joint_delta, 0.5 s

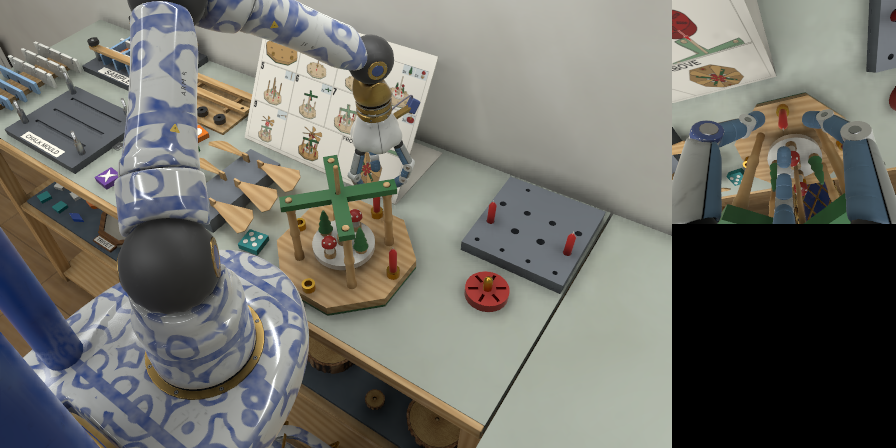R joints -45 54 -55 104 56 51 97, 528 40 119, 3 -2 -100, -68 -73 -1, 49, tips 0 -33 146, 28 16 146, -28 16 146. Torso joints 566. Base. Camera -153 -446 879, 52 46 -72, 60 -80 -8

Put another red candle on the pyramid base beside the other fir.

R676581536281466588377501t500500500i500500500 B500500500
